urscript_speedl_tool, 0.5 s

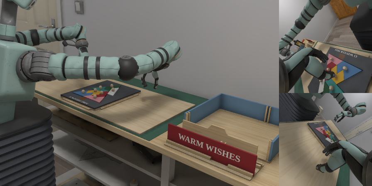R 59 487 1414, 0 100 0, -84 0 54, 40, tips 13 13 105, 20 65 106, 5 66 105. L -270 458 1558, 2 100 -1, -48 2 88, 40, tips 12 -13 105, 20 -65 105, 6 -66 105. Base. Camera 1409, 1 35 94, 100 -2 0

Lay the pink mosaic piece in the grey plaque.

speedl(in_tool([0.000, 0.000, 0.000, 0.00, 0.00, 0.00]), a=5) # right
rq_move(130) # right
set_thumb([0.000, 0.000, 0.000]) # right
set_index([0.000, 0.000, 0.000]) # right
set_middle([0.000, 0.000, 0.000]) # right
speedl(in_tool([0.020, 0.165, -0.005, -0.02, 0.01, 0.00]), a=5) # left
rq_move(129) # left
set_thumb([0.000, 0.000, 0.000]) # left
set_index([0.000, 0.000, 0.000]) # left
set_middle([0.000, 0.000, 0.000]) # left
set_base([0.000, 0.000, 0.000])
